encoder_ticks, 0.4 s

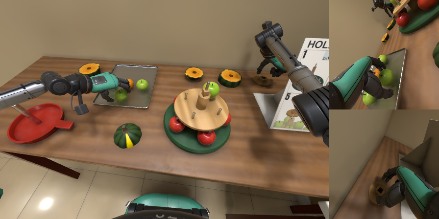R joints 77 22 -41 33 5 -89 105, 690 -445 54, 25 -8 -96, -17 -98 4, 50, tips 15 14 125, 23 79 125, 7 79 125, -10 40 66, -21 39 59. L joints 52 78 -59 116 81 -27 -24, 513 228 42, 37 -6 -93, -56 78 -27, 64, tips 15 -6 125, 23 -86 125, 6 -86 125, -10 -40 66, -21 -39 60. Torso joints 245. Base. Head 4 44. Camera 134 6 431, 62 5 -78, 7 -100 -1
2927,2295,1576,2425,2100,1040,3242,50,15,14,125,23,79,125,7,79,125,-10,40,66,-21,39,59,2638,2931,1376,3367,2968,1737,1775,64,15,-6,125,23,-86,125,6,-86,125,-10,-40,66,-21,-39,60,245,0,0,2048,2093,2553

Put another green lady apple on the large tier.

2927,2295,1576,2424,2099,1040,3242,50,15,14,125,23,80,125,7,79,125,-10,40,65,-21,39,60,2632,2933,1374,3369,2958,1748,1777,57,15,-11,125,23,-81,125,6,-81,125,-10,-40,66,-21,-39,60,245,0,0,2048,2093,2553
